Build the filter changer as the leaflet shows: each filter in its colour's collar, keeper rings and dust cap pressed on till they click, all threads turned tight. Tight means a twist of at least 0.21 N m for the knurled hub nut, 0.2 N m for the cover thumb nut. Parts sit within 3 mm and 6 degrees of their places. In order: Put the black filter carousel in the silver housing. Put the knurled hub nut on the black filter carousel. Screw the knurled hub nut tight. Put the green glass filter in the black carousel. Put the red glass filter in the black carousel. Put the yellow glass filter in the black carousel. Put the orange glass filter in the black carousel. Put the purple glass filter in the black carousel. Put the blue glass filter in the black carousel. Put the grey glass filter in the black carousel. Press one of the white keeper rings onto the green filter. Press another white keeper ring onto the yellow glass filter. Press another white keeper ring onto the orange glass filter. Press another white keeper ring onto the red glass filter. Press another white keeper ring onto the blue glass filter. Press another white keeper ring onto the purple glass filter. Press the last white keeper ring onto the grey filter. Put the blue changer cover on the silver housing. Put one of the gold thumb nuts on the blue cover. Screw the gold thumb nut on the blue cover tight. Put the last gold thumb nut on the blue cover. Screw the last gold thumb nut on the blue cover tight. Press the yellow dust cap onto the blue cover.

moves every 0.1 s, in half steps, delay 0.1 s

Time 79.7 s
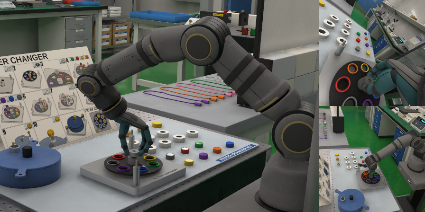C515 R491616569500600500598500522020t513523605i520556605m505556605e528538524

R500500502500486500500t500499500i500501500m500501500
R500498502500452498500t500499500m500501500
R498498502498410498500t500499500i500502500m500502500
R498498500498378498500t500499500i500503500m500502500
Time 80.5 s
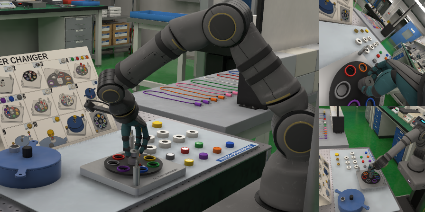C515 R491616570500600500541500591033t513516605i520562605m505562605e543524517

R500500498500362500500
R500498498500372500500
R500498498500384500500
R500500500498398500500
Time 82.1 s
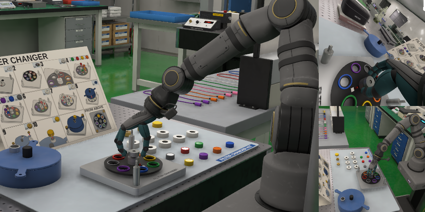C515 R490616569501600500400501493035t513515605i520563605m506563605e580531554

R501502504498360500500
R502502502498360500500
R500504500498362498500t500503500i500499500m500499500
R500504500498392498500t500506500i500495500m500496500
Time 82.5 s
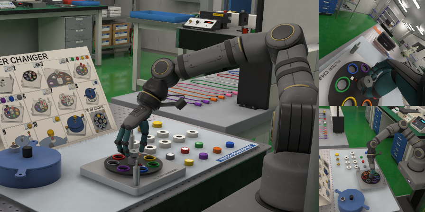C515 R490616569499600500436500423035t513515605i520563605m506563605e575550569

R500504500501432496500
R502504500501468496500t500506499i500495500m500496500
Rt500505499i500495500m500496500
Rt499500500i500495500m500496500
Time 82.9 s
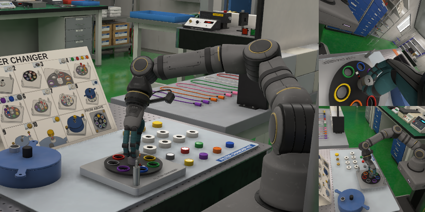C515 R491616569500600500472500404025t513521605i520558605m505559605e567555570

Rt500499500i499500500m500496500
Rt500502500i499499500m499500500
R500500500500504500500t501510498i499496499m500498499
R500500500502538500500t501513497i499494499m500497499
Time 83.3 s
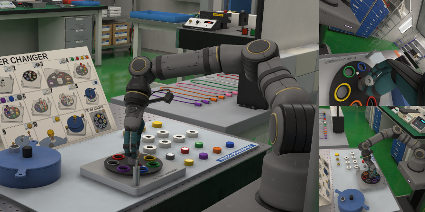C515 R491616569501600500473500404024t513520605i520557606m505557605e567555570

R500500500502582500500
R500500500502618500500t501513497i499493498m500495499
R500500500500634502500
R500500500500638502500t502514496i499492498m500495498
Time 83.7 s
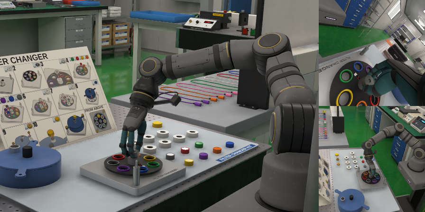C515 R491616569501600501432501427021t512522604i520556605m505556605e578545565

R500500500500640502500t502516496m500494498
R500502498500638500500t503517495i499492498
R500504498502636500500
R500500500502612500500
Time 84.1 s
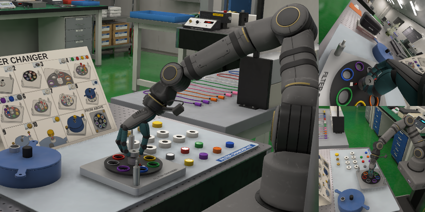C515 R491616569502600499400502499020t511522604i520555605m506556605e576525546

R500498500504580503500
R500498502502554502500
R500500502502540500500
R498498500500538500500e462492444
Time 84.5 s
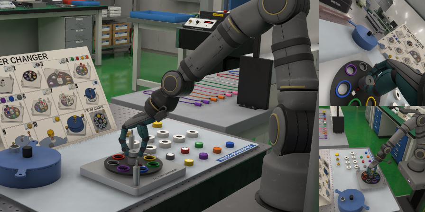C515 R491617569500600500411501546020t511523604i521555605m506556605e565518529

R498498500500536500500
R498498500500538500500
R498500500500544498500t505516495m499493497e466500453
R498500500500554498500
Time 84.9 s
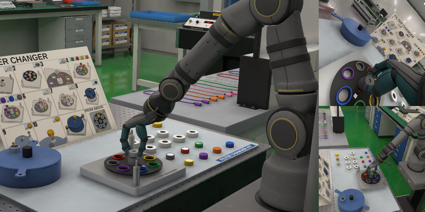C515 R491617569500600499424500565020t511523604i521555605m506556605e560517520

R498498502500564498500
R498498502502570498500
R498498502502588498500
R498498502503608496500
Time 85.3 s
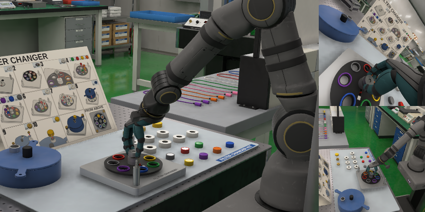C515 R491617569500600499453501588020t513523604i521556606m505556605e554518515

R498498502503628496500
R498498502503636496500
R498498502502640498500
R498498502502638498500
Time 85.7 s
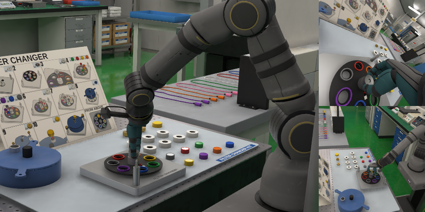C515 R491616569500600499524501597020t513522604i521555606m505555604e541524513

R498498502500628498500
R498498502500610498500
R498498502498590498500
R500498500498574498500
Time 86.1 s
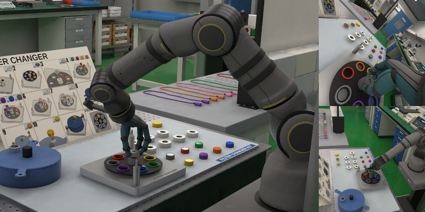C515 R491617569500600500583500556020t512523604i521555605m505556605e529534516

R500498500498558498500
R500498500500542498500
R500498500500526500500t507516496i498491497
R500498500500514500500
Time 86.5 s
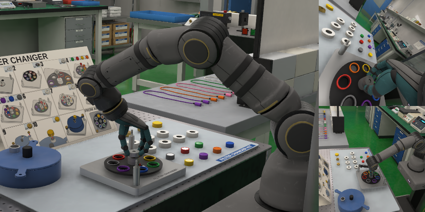C515 R491617569501600500597499526020t510523604i521555605m505556605e525539520

hold
Rt509516496
hold
Rt509514496i498492498m500493498
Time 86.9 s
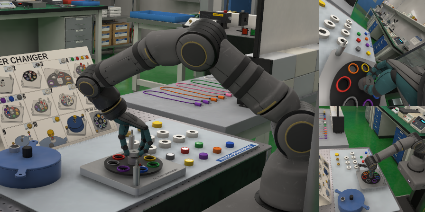C515 R490617569500600500598500522020t510523604i521555605m505557605e525540520

R502498500500496500500t504506499i499496499m500497499
R502498500500490500500t499500500i500500499m499500500
R502500500500458500500t499499500i500501500m500501500
R500500500498418500500t500499500i500502500m500502500
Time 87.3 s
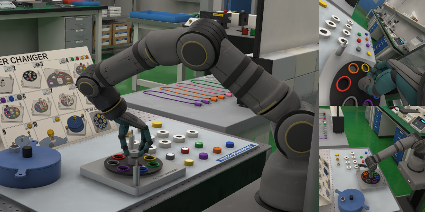C515 R491616569501600500597499526022t510522604i521556605m505557605e526538519

R500498500498382500500t500498500i500502500m500503500
R500498500500366500500t500496500i500504500m500504500
R502498500500362500500t501493500i499506500m500506500
R502500500500360500500t502495500m501503500
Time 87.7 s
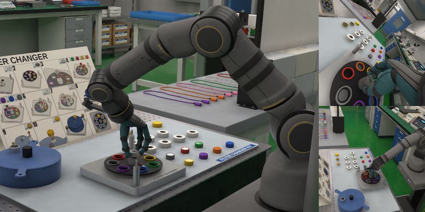C515 R490616569500600500561500579028t510519604i521559605m505561605e537527513

R500500500500362500500
R500500500500362500500t502499500
R500498498500372502500t501500500
R502498498498384502500t501500500
